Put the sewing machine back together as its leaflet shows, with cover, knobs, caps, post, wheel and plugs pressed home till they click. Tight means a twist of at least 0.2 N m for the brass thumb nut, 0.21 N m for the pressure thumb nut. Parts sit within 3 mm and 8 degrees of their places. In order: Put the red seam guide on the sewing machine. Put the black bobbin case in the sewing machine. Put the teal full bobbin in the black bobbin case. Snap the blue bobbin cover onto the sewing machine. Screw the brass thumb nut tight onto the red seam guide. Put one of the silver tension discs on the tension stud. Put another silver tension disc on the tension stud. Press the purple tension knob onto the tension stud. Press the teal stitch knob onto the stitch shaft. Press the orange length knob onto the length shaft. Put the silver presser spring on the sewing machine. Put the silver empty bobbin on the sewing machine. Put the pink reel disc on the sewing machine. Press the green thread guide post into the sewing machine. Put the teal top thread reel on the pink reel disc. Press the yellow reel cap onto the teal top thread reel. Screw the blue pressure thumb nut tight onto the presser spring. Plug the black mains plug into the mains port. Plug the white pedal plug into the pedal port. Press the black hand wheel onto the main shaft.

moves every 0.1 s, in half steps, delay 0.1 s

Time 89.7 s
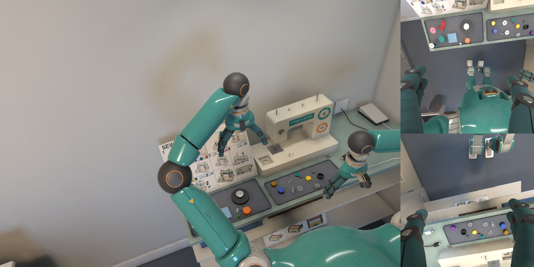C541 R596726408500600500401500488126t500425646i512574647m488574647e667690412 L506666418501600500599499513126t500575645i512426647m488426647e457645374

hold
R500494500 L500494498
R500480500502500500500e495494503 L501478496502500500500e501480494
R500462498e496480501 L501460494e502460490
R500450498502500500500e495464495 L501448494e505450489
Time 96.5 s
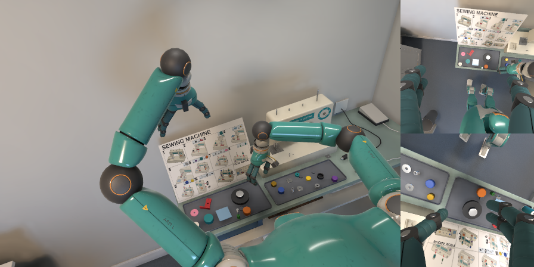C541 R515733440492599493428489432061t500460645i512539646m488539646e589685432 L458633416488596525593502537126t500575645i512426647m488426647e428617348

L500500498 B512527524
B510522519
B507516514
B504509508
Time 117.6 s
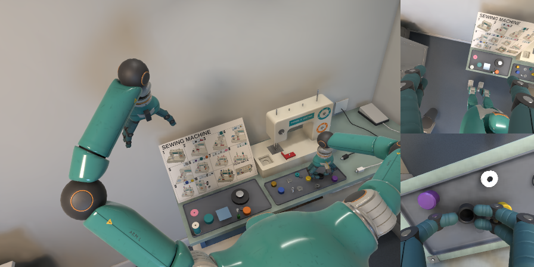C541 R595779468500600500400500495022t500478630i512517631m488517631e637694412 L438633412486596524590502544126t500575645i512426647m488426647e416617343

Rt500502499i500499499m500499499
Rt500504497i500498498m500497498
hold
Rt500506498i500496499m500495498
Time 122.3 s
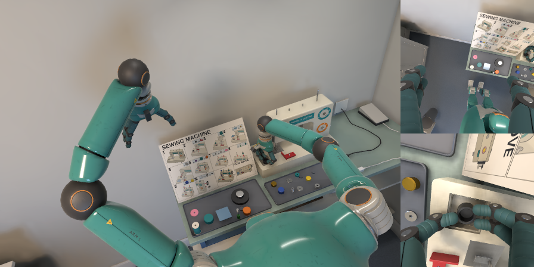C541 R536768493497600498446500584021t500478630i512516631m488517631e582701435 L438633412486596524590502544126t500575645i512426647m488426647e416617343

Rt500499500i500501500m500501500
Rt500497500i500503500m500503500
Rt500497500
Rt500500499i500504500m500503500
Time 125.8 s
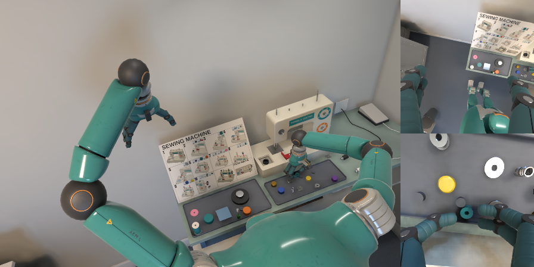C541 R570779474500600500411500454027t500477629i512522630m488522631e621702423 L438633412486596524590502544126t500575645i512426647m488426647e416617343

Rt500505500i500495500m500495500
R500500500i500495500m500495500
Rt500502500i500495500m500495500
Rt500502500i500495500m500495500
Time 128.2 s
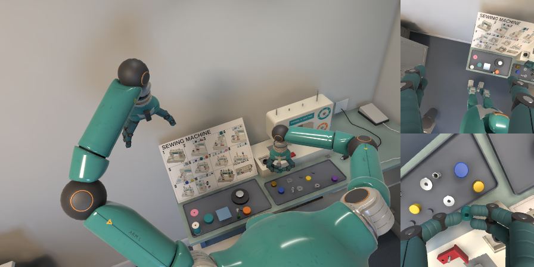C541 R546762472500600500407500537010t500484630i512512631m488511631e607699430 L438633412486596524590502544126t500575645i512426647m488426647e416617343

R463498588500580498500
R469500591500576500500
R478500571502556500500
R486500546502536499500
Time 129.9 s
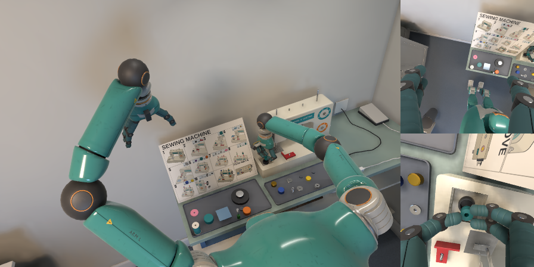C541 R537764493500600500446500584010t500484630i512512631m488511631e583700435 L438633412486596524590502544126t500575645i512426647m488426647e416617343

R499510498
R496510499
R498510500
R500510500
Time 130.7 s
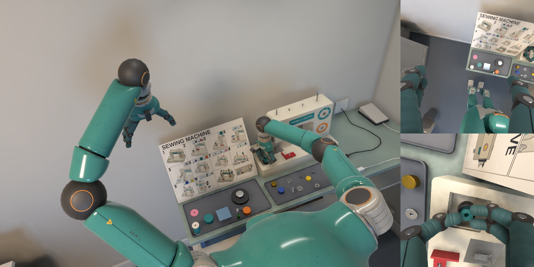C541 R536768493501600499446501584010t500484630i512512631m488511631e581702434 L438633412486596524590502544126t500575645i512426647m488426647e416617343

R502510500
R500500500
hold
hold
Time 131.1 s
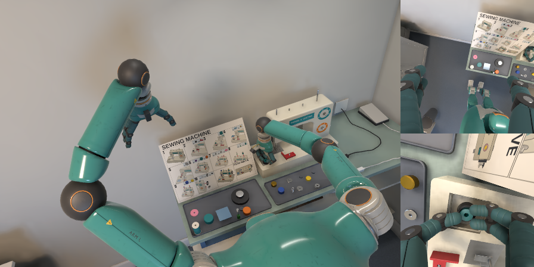C541 R536769493501600500446501584010t500483630i512511630m488511631e581702434 L438634412486596524590502544126t500575645i512426647m488426647e416617343

hold
hold
hold
Rt500504498i500498500m500497499
R502500500t500501500i500499500m500499500
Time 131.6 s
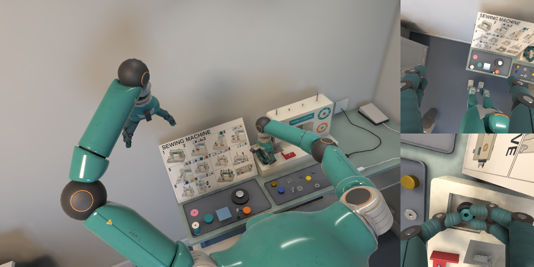C541 R536769493501600499446501584010t500483630i512511630m488511631e581702434 L438633412486596524590502544126t500575645i512426647m488426647e416617343

R502498500t500499500i500501500m500501500
Rt500497500i500503500m500503500
hold
Rt500500499i500503500m500504500
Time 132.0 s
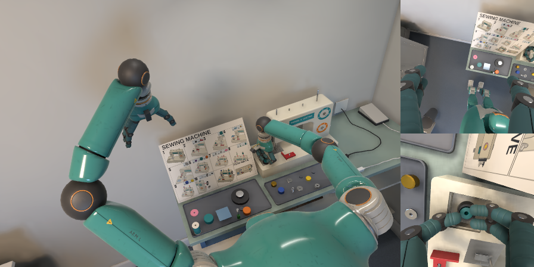C541 R536768493501600499446501584012t500482630i512512631m488512631e581702434 L438633412486596524590502544126t500575645i512426647m488426647e416617343

Ri500502500
hold
Rt500501500
Rt500501500
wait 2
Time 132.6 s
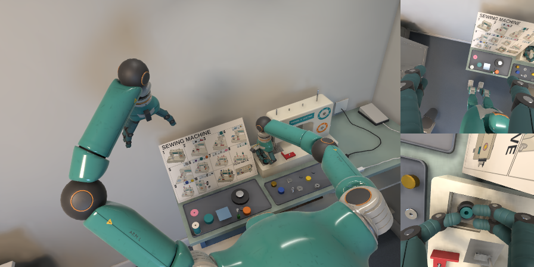C541 R536768493501600499446501584015t500483630i512515631m488516631e581702434 L438633412486596524590502544126t500575645i512426647m488426647e416617343

R498494500
R497484495t500496500i500504500m500504500
R490470481t500488501i500513500m500512500
R479462460t500482503i500520505m500520505
R467456436t500482510i500521514m500521514
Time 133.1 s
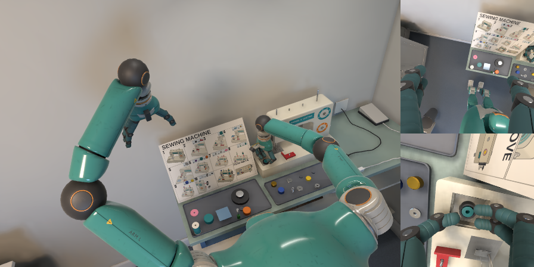C541 R535765491501600499446501584024t500478630i512520631m488520631e583701435 L438633412486596524590502544126t500575645i512426647m488426647e416617343

R460454422t500480514i500522514m500522514
R465464433t500486511i500514509
R476476457
R488490481
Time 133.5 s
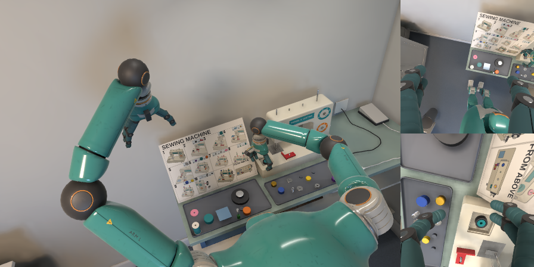C541 R527755475501600500446501584077t500453645i512547646m488548646e589700434 L438633412486596524590502544126t500575645i512426647m488426647e416617343

hold
Rt500499500
R500500500t500499500
hold
Rt500496501i500504501m500503501
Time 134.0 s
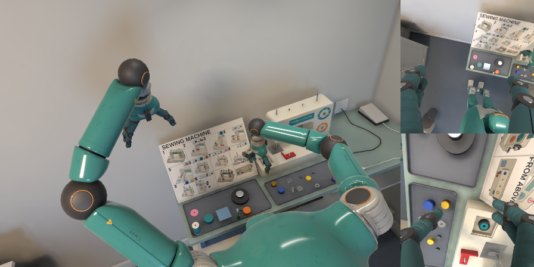C541 R526754474501600499446501584080t500451646i512548647m488548646e589700434 L438633412486596524590502544126t500575645i512426647m488426647e416617343

Rt500487502i500512502m500512502
Rt500482502i500519501m500520501
Rt500480499i500519499m500520499
Rt500486498i500513498m500513498
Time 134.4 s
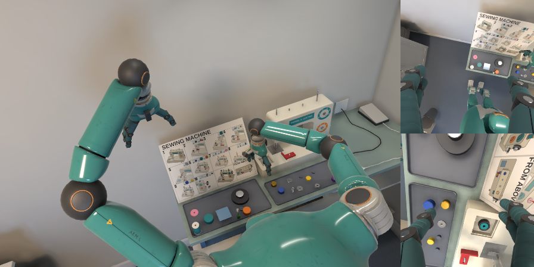C541 R526754474501600499446501584112t500435648i512564648m488565648e588700434 L438633412486596524590502544126t500575645i512426647m488426647e416617343

hold
hold
hold
R484502490500502500500t500504500i500496500m500496500
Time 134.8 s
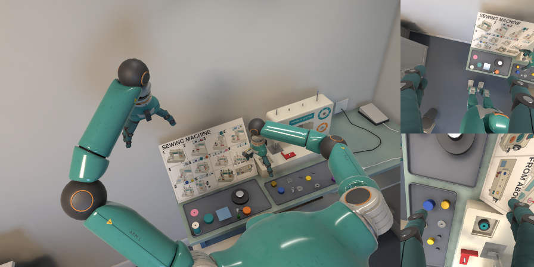C541 R526754474501600499446501584126t500425646i512573647m488573647e588700434 L438633412486596524590502544126t500575645i512426647m488426647e416617343

R465504477500506502500t500512500i500488500m500488500
R438508458502508500500t500512500i500488500m500488500
R415512444502510500500t500510500i500489500m500489500e447510499
R403512436500510500500t500507500i500489500m500489500
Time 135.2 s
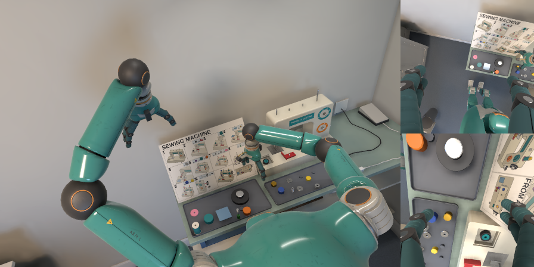C541 R517756467501600500450501586107t500437646i512561647m488561647e584702434 L438633412486596524590502544126t500575645i512426647m488426647e416617343

R403510436500512500500t500505500i500489500m500489500
R403514434500512500500t500505500i500489500m500489500
R401514434500512502500t500507500i500489500m500489500
R403512434501512502500t500508499i500490500m500490500
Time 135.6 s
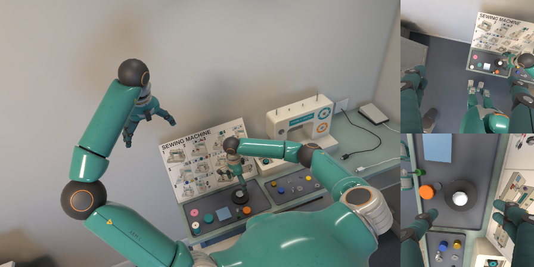C541 R495759453501600499458501591087t500444646i512548647m488548647e568705433 L438634412486596524590502544126t500575645i512426647m488426647e416617343

R409514434502512500500t500509500i500496500m500495500
R434520428500512500500t500509500i500496500m500496500
R463526425500510502500t500509500e475522483
R489526437501508502500t500499500i500496500m500496500
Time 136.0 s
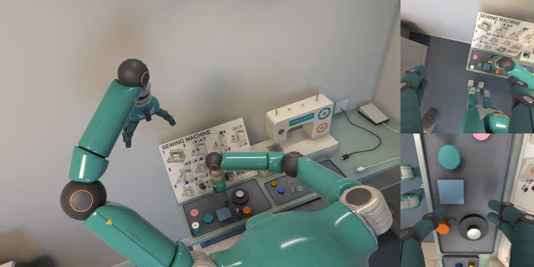C541 R479763438501600500466501594069t500455646i512541647m488541647e552708427 L437633412486596524590502544126t500575645i512426647m488426647e416617343

R504520458500506502500t500499500i500499500m500499500
R507510479t500501500i500499500m500499500
R503504495t500507499i500497499m500497499
Rt500499500i500501500m500501500
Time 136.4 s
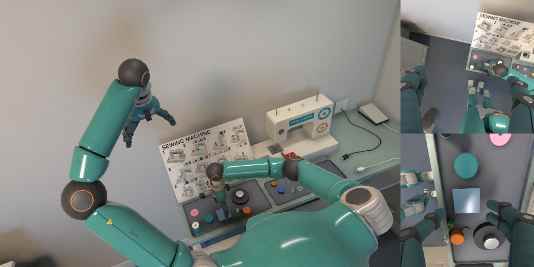C541 R479766430500600500469500595065t500456646i512539647m488539647e553712426 L438633412486596524590502544126t500575645i512426647m488426647e416617343

Rt500502500
R500502500i500502500
R500516500
R500532500
R500542500
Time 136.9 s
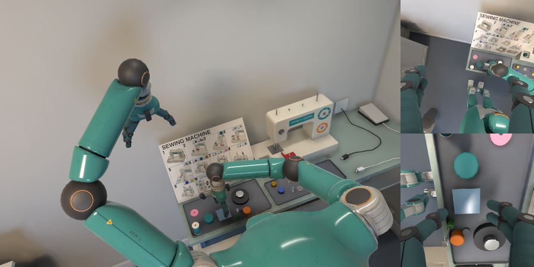C541 R479768430500600500469500595063t500459646i512539647m488539647e553713426 L438633412486596524590502544126t500575645i512426647m488426647e416617343

R500544500
R500538498
R499526498t500504500i500496500m500496500
R500512500t500505500i500495500m500495500
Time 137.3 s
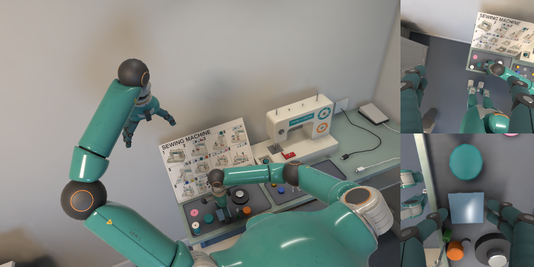C541 R479777430500600500469500595063t500460646i512539647m488539647e553717423 L438634412486596524590502544126t500575645i512426647m488426647e416617343

Rt500505500i500495500m500495500
Rt500505500i500495500m500495500
R500502500t500500499i500500499m500495500
Rt500502500i500498500m500498500
Rt500506499i500496500m500496500
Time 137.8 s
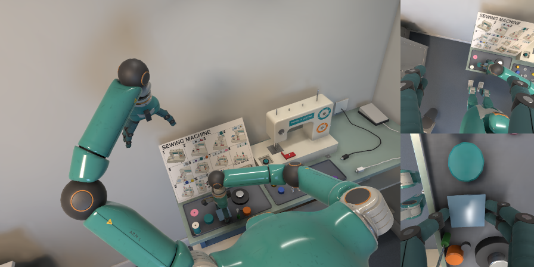C541 R479778431500600500469500595056t500463646i512536646m488536647e553717423 L438633412486596524590502544126t500575645i512426647m488426647e416617343

Rt500507499m500496499
Rt500507499i500495499
Rm500495499
hold
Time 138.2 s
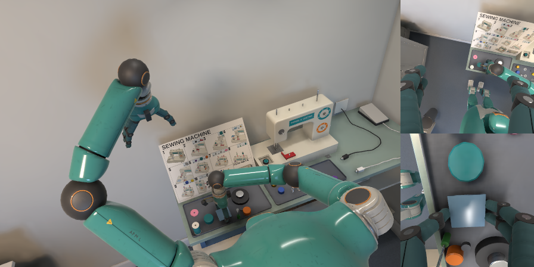C541 R479778430500600500469500595054t500464646i512536647m488536646e553717423 L438634412486596524590502544126t500575645i512426647m488426647e416617343

hold
R500504500
R500508500
hold
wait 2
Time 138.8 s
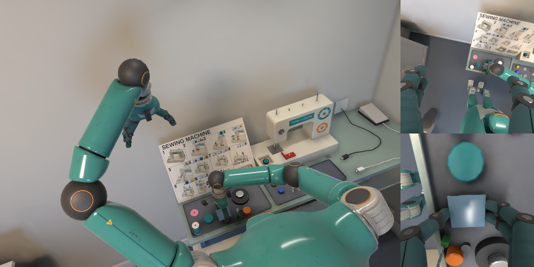C541 R479778431499600500469500595054t500464646i512535646m488535646e553717423 L438633412486596524590502544126t500575645i512426647m488426647e416617343

R500498500
R502486500
R505464505
R513446514
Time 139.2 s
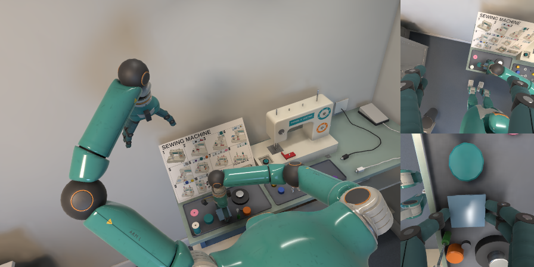C541 R479775431500600500469500595054t500464646i512535646m488535646e554716424 L438634412486596524590502544126t500575645i512426647m488426647e416617343

R531442533
R548442553e544464530
R563442568e556460533
R570440573
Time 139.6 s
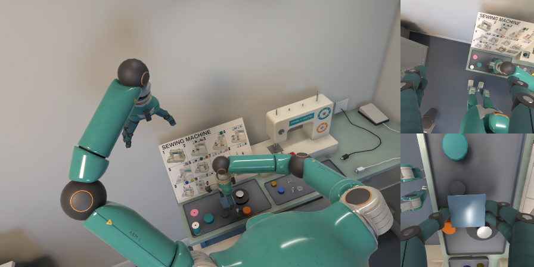C541 R487763439499600500469500595054t500464646i512535646m488535646e559711428 L438633412486596524590502544126t500575645i512426647m488426647e416617343

R574442576500502498500
R573442578
R573450578
R575464579
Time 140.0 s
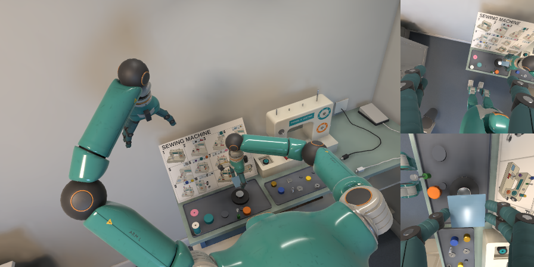C541 R505749458500600500470500595054t500464646i512535646m488535646e575702434 L438633412486596524590502544126t500575645i512426647m488426647e416617343

R577494579
R579520580
R579534580
R577536579
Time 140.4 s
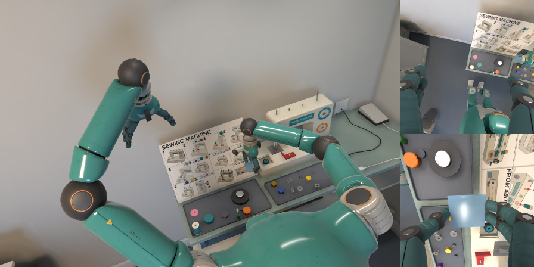C541 R519750473500600500470500595054t500464646i512535646m488535646e582700435 L438634412486596524590502544126t500575645i512426647m488426647e416617343

R577540579
R574538576
R556528557
R536518536
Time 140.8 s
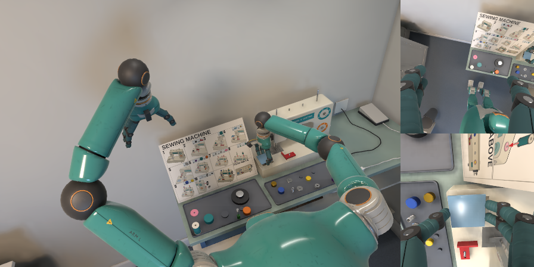C541 R537759490500600500470500595054t500464646i512535646m488535646e586700435 L438633412486596524590502544126t500575645i512426647m488426647e416617343

R518508519
R506504508
R501502502
hold
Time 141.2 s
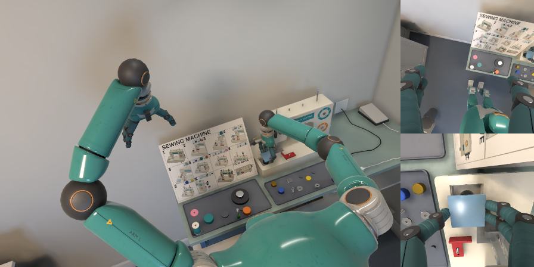C541 R539760493500600500470500595054t500464646i512535646m488535646e586700435 L438633412486596524590502544126t500575645i512426647m488426647e416617343

R500500500
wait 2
R494502499
R490506498
R486510497498500500500
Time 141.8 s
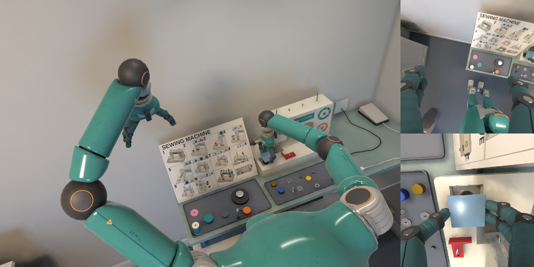C541 R538760493500600500470499595054t500464646i512535646m488535646e586701435 L438633412486596524590502544126t500575645i512426647m488426647e416617343

R487512495
R491510496
R496508499
R500504500
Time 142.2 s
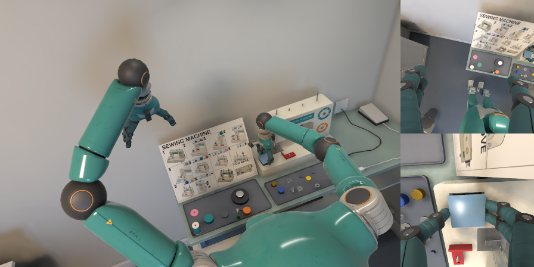C541 R536763492500600500470500595054t500464646i512535646m488535646e583702434 L438633412486596524590502544126t500575645i512426647m488426647e416617343

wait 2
Rt500505499i500496500m500497500
Rt500502500i500499500m500499500
Rt500499500i500501500m500501500
Rt500498500i500502500m500502500
Rt500497500i500502500m500502500
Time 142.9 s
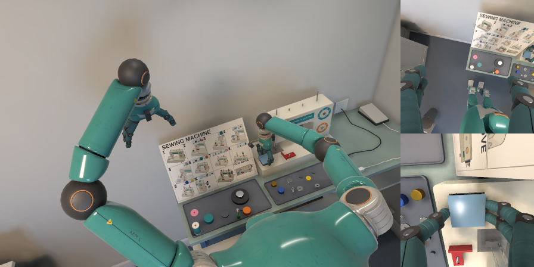C541 R536763492500600500470500595056t500463646i512537646m488537646e583702434 L438633412486596524590502544126t500575645i512426647m488426647e416617343

Rt500498500m500502500
Rt500498500m500501500
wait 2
R500496500
R500492500t500504500i500496500m500496500
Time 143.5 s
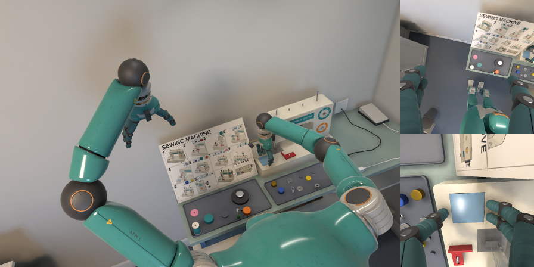C541 R536763492500600500470500595060t500460646i512538646m488538646e583702434 L438633412486596524590502544126t500575645i512426647m488426647e416617343

R500492500t500512500i500488500m500488500
Rt500512500i500488500m500488500
Rt500512500i500489500m500488500
Rt500504499i500498500m500498500
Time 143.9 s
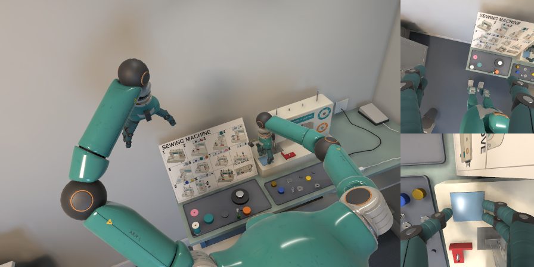C541 R536762492500600500470500595039t500471646i512528647m488528647e584701435 L438633412486596524590502544126t500575645i512426647m488426647e416617343

Rt500503500i500498500m500498500
Rt500503500i500498500m500499500
Rt500506499i500495499m500495499
Rt500501500i500499500m500499500
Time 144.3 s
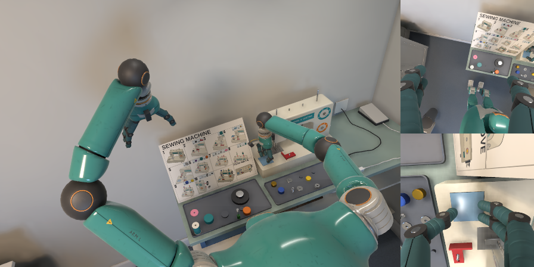C541 R536762492500600500470500595031t500476645i512524646m488524646e583701435 L438633412486596524590502544126t500575645i512426647m488426647e416617343

Ri500499500m500499500
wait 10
R500502500
R500506500
R500510500
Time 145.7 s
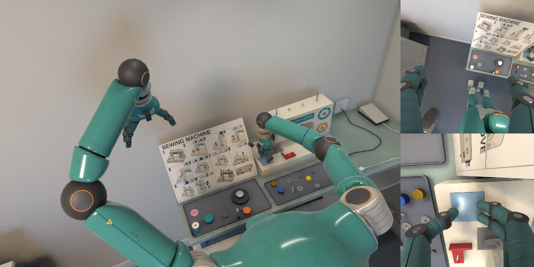C541 R536762492500600500470500595029t500477645i512523646m488523646e583701435 L438633412486596524590502544126t500575645i512426647m488426647e416617343

R500512500e502498500
R500512500
R500512500
R500516500m500500501
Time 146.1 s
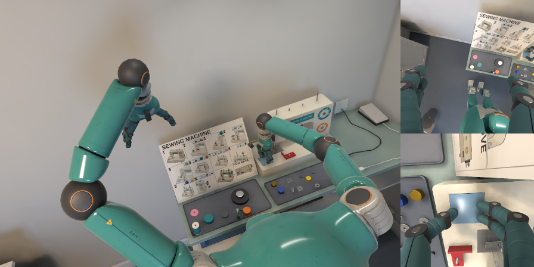C541 R536763492500600500470500595029t500477645i512522646m488522646e583701435 L438633412486596524590502544126t500575645i512426647m488426647e416617343

R500522500i500501501
R500524498i500501501
R500528498
R500532498m500501501
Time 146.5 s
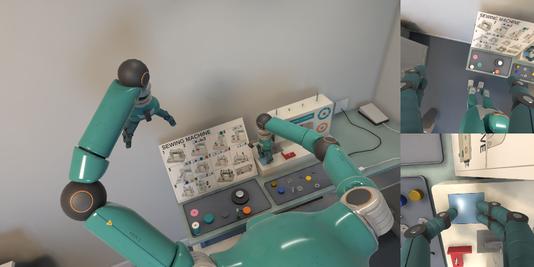C541 R536764493500600500470500595029t500476645i512521646m488522646e583701435 L438634411486596524590502544126t500575645i512426647m488426647e416617343

R500538498
R500502500i500502502 L499502506
Ri500503502m500502502
hold
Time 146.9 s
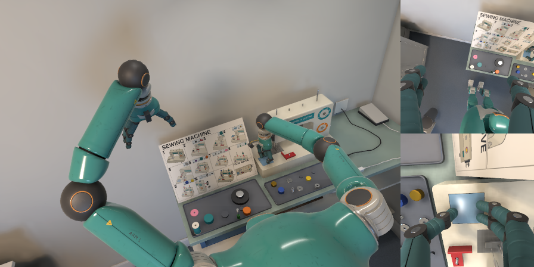C541 R536763492500600499470501595029t500476645i512522646m488522647e582701435 L437635412486596523590502544126t500575645i512426647m488426647e415617343

Rm500503501
Ri500504501
Ri500504501m500503501
R500500498
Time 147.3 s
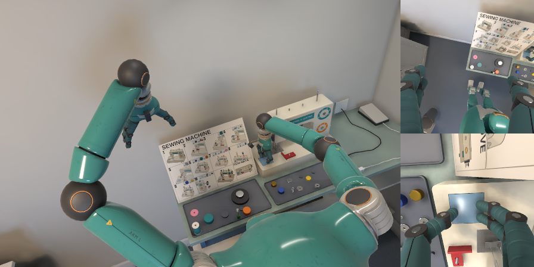C541 R536763492500600500470500595028t500477645i512522647m488522647e583701435 L438634412486596524590502544126t500575645i512426647m488426647e415617343

R500492498
R505478489t500492500i500511500m500510500
R509462473500500502500t500484500i500515499m500516499
R512462460t500477500i500521499m500522499
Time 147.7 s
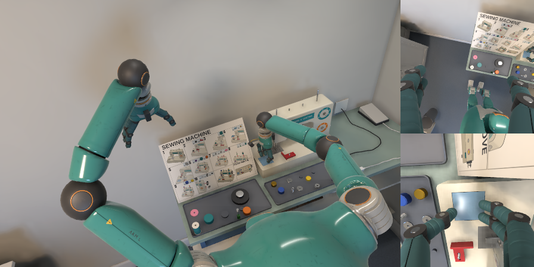C541 R537759490499600500470500595045t500469646i512532647m488531647e588700435 L437634412486596524590502544126t500575645i512426647m488426647e415617343

R513468456t500482500i500516499m500517499 L502500500
R511482466
R506492483
hold
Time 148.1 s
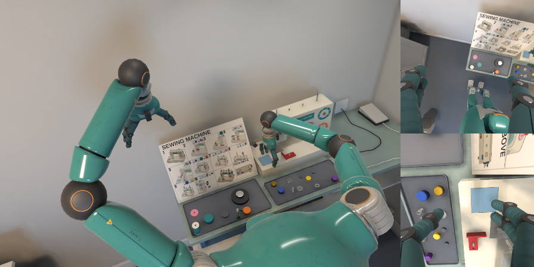C541 R539754483499600500470500595078t500452646i512547646m488547647e596700434 L438634412486596524590502544126t500575645i512426647m488426647e415617343

hold
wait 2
Rt500499500
Rt500495501i500504501m500504501
Rt500487502i500513502m500513502
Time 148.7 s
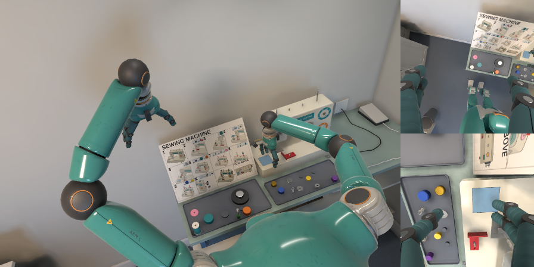C541 R539754483499600500470500595080t500451646i512548646m488548647e596700434 L438634412486596524590502544126t500575645i512426647m488426647e415617343

Rt500482501i500518501m500520501
Rt500480499i500519499m500520499
Ri500514498m500513498
hold
